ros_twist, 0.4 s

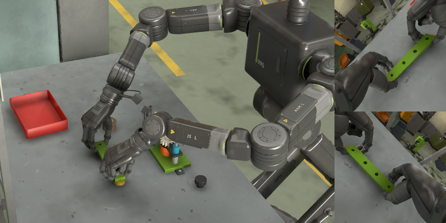R 623 -82 25, 0 7 -100, 96 29 2, 28, tips 16 23 124, 24 68 126, 6 63 124, -10 40 64, -22 39 58. L 622 70 27, 0 -7 -100, -96 29 -2, 28, tips 16 -23 124, 24 -68 126, 6 -63 124, -10 -41 63, -21 -39 57. Base. Camera 1080 1219 1106, -39 -73 -57, -90 43 6

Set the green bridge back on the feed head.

right_twist: {linear: {x: -0.014, y: 0.000, z: 0.144}, angular: {x: 0.00, y: 0.00, z: 0.00}}
right_gripper: {position: 0.012}
right_thumb: {thumb_x: 0.002, thumb_y: 0.011, thumb_z: -0.005}
right_index: {index_x: 0.000, index_y: -0.008, index_z: -0.002}
right_middle: {middle_x: 0.001, middle_y: -0.008, middle_z: -0.002}
right_ring: {ring_x: 0.000, ring_y: 0.000, ring_z: -0.008}
right_little: {little_x: 0.001, little_y: 0.003, little_z: -0.006}
left_twist: {linear: {x: -0.015, y: 0.000, z: 0.144}, angular: {x: 0.00, y: 0.01, z: 0.01}}
left_gripper: {position: 0.013}
left_thumb: {thumb_x: 0.001, thumb_y: -0.007, thumb_z: -0.004}
left_index: {index_x: -0.001, index_y: 0.004, index_z: -0.002}
left_middle: {middle_x: 0.000, middle_y: 0.004, middle_z: -0.001}
left_ring: {ring_x: 0.000, ring_y: 0.000, ring_z: -0.010}
left_little: {little_x: 0.001, little_y: -0.002, little_z: -0.006}
cmd_vel: {linear: {x: 0.000, y: 0.000}, angular: {z: 0.000}}
